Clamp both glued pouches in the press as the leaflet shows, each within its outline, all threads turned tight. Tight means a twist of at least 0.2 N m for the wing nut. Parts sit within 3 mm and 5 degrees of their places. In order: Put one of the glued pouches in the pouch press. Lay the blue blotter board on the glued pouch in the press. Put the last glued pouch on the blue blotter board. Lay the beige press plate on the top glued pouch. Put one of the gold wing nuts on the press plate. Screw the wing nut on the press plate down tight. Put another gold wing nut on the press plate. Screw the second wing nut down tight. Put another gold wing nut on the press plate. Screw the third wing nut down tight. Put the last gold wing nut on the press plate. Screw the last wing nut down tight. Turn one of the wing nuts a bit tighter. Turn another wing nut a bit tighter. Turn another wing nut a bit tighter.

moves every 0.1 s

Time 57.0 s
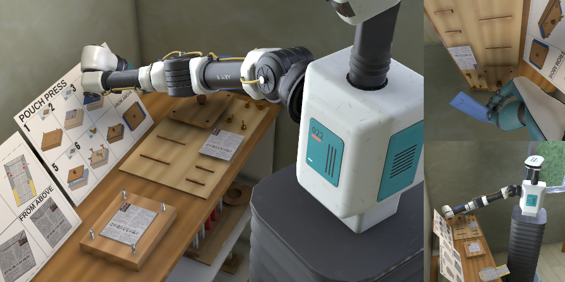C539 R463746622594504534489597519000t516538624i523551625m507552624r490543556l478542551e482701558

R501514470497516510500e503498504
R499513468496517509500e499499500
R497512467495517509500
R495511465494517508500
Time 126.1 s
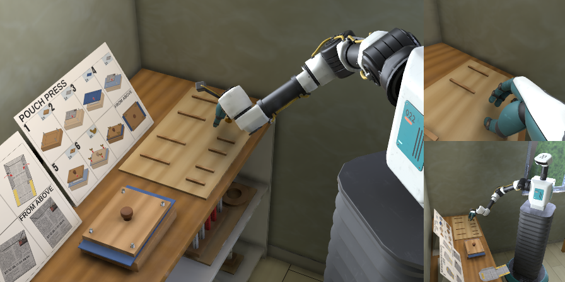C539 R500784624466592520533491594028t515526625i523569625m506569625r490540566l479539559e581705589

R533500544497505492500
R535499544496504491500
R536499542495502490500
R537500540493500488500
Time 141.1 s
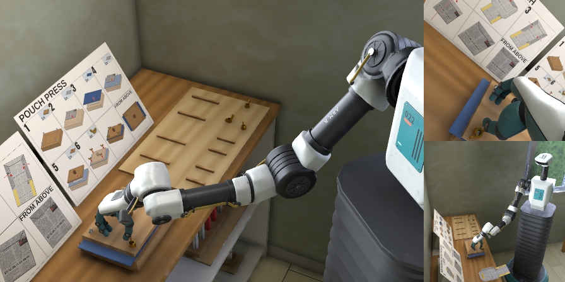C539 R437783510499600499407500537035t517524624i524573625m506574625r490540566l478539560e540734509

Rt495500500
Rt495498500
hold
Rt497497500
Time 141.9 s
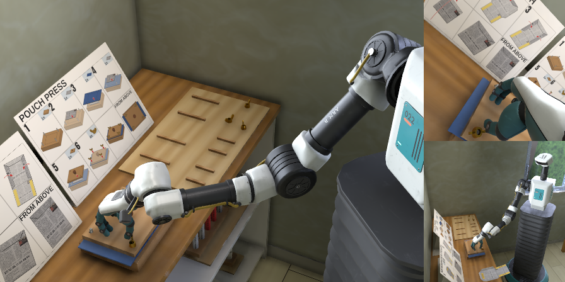C539 R437783510500600500407500537036t514522624i524573625m506574625r490540566l478539560e540734509

Rt498495501
Rt499495501
hold
hold
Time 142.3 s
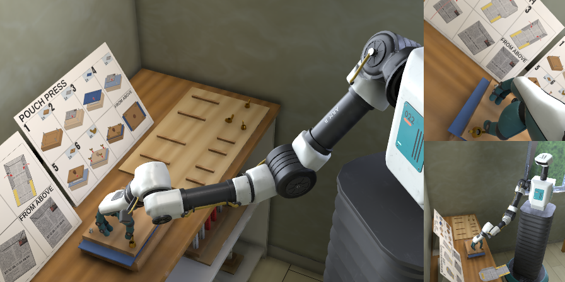C539 R437783510500600500407500537038t513520625i524573625m506574625r490540566l478539560e540734509

Rt500496500
R502498500
R506498502
R511499504t501496500
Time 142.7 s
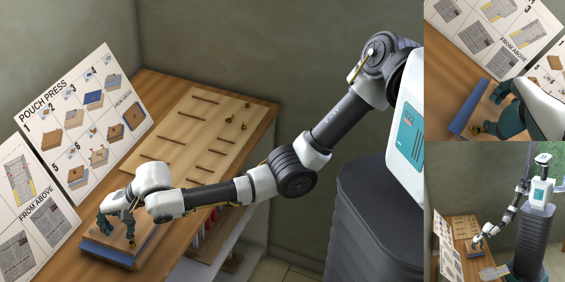C539 R438783511500600500407500537038t515520625i524573625m506574625r490540566l478539560e541735510

R515499502
R516499498
R514499492t498496500
R510499488
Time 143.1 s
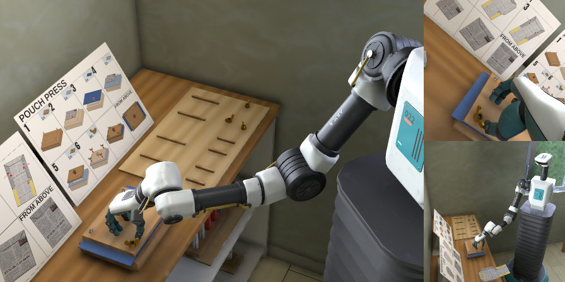C539 R444783510500600500407500537039t514520624i524573625m506574625r490540566l478539560e546738511

R505498485t500496500
R501498485
R497498486
R494498488t503499500
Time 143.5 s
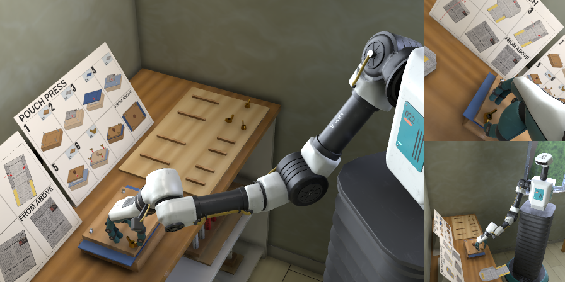C539 R443783504500600500407500537042t512517624i524573625m506574625r490540566l478539560e547738507

R491498492
R489497495t504501501
R489498499t504503501
R489498503t505504500
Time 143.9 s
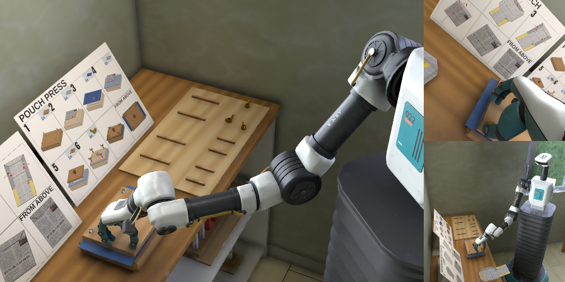C539 R439783503500600500407500537044t514515625i524573625m506574625r490540566l478539560e542735505

R490498508t504506500
R493498510t503507499
R496498512t502508499
R500498512t500509499
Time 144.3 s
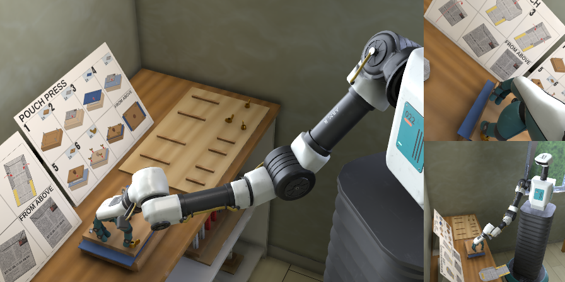C539 R436783506500600499407500537041t519518625i524573625m506574625r490540566l478539560e539733506

R503498512t498508499
R507498512t496506499
R511499510t495504500
R514499507t494501500
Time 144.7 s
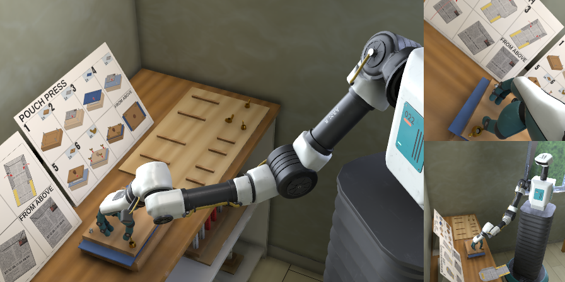C539 R438783510499600499407499537033t519526624i524573625m506574625r490540566l478539560e541735510

R516499502t494499500
R516500497t494496500
R514500492t495495500
R511500488t496493501
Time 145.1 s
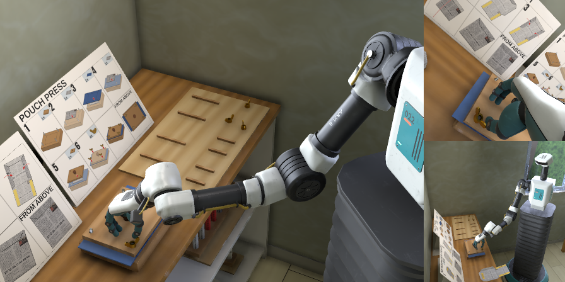C539 R443783509499600500407500537032t513527623i524573625m506574625r490540566l478539560e546738510

R506500486t498492501
R502499485t500491501
R497498487t503493501
R493498488t504494501
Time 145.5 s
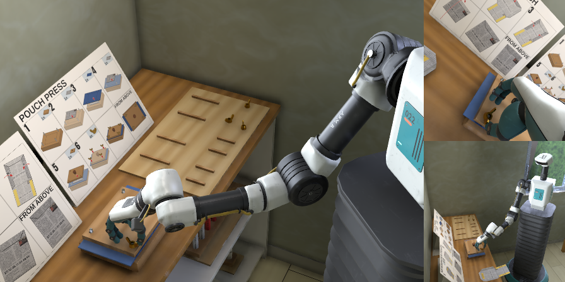C539 R443783504500600500407500537040t510519624i524573625m506574625r490540566l478539560e547738507

R490497492t505496501
R489497495t506499500
R489498499t506502500
R489498503t506504500
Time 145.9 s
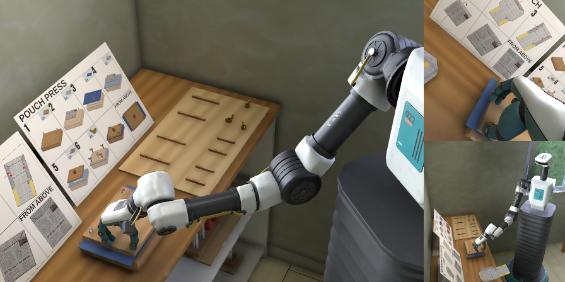C539 R439783503500600500407500537045t514514625i524573625m506574625r490540566l478539560e542735505

R490498508t505506500
R493497511t504507500
R497498512t502509499
R500498512t499509499
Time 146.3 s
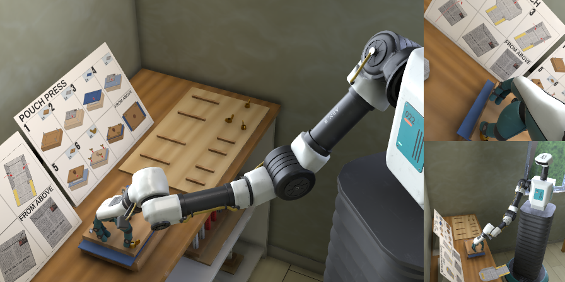C539 R436783507500600499407500537042t520517625i524573625m506574625r490540566l478539560e539733507

R504498512t497509499
R507498511t496507499
R511499509t495505499
R514499506t494502500
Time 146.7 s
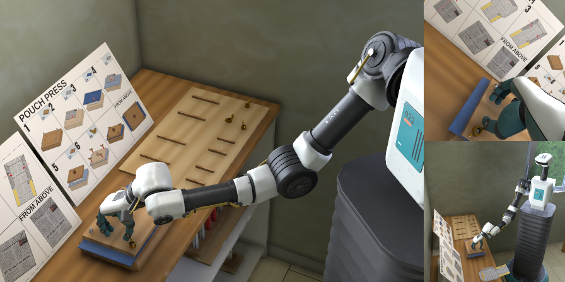C539 R438783510499600499407499537033t519526624i524573625m506574625r490540566l478539560e541735510

R516500502t493500500
R516500497t493497500
R514500492t494494501
R511500488t496492501
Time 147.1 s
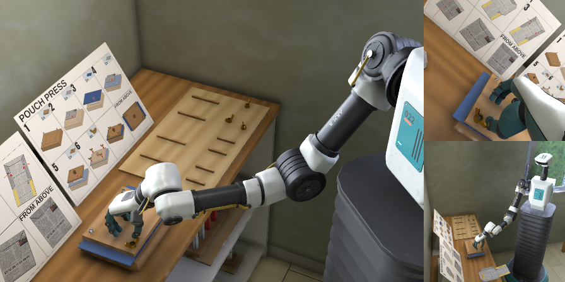C539 R443783509499600500407500537032t512527623i524573625m506574625r490540566l478539560e546738510

R506500485t499491501
R501499485t501492501
R496497486t503493501
R493498488t504494501
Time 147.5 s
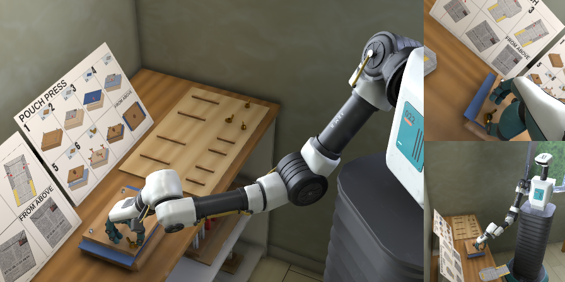C539 R443784504500600500407500537040t510519624i524573625m506574625r490540566l478539560e546738506

R490498492t505496501
R489497496t506499500
R489498500t506502500
R489498504t506504500
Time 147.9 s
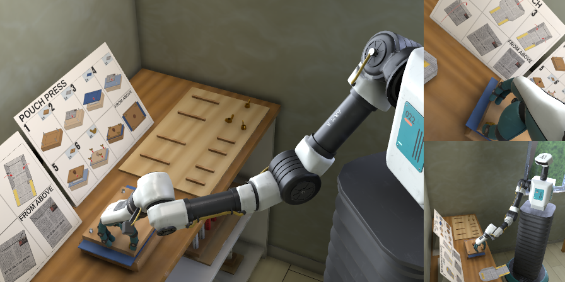C539 R439784503500600500407500537045t514514625i524573625m506574625r490540566l478539560e542735505

R491498508t505506500
R493497511t504508499
R497498512t502509499
R501498512t500510499
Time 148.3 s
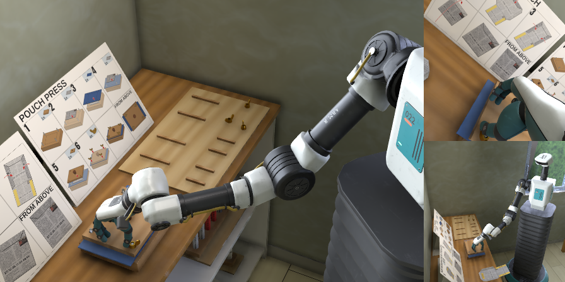C539 R436784507500600499407500537042t520517624i524573625m506574625r490540566l478539560e539733507

R505498512t498509499
R508498511t496507499
R511499509t494505499
R514499506t493501500
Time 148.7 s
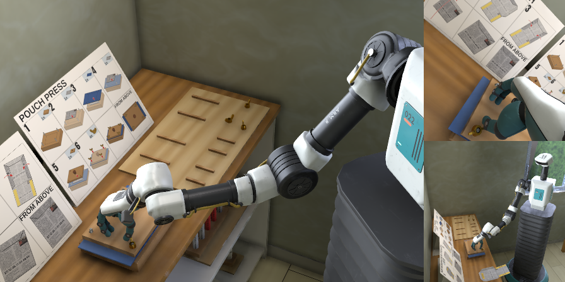C539 R438783511499600499407499537032t519526623i524573625m506574625r490540566l478539560e541735510

R516500501t493499500
R516500496t494496501
R514500491t495494501
R510500487t496492501
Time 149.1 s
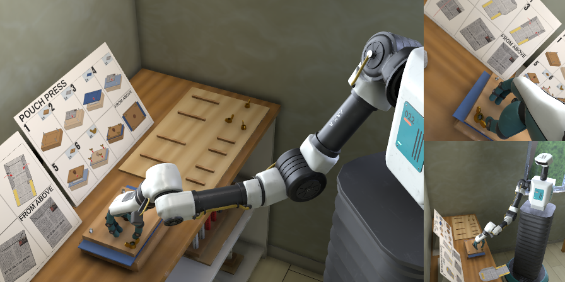C539 R444784509499600500407500537032t512527623i524573625m506574625r490540566l478539560e546738510

R505500485t498492501
R500498485t501492501
R496498487t503493501
R493498489t505495501
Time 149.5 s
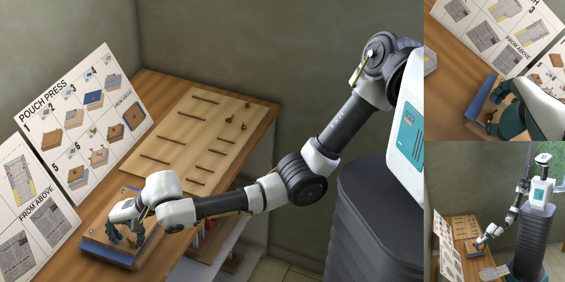C539 R443784504500600500407500537041t510518624i524573625m506574625r490540566l478539560e546738506

R490498493t506497501
R489497496t506500500
R493498498t506502500
Rt505504500
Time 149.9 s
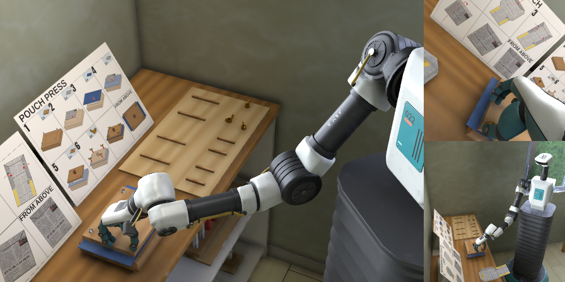C539 R439784502500600500407500537044t514514625i524573625m506574625r490540566l478539560e542735505

Rt504505500
Rt503506499
Rt503507499
Rt502507499
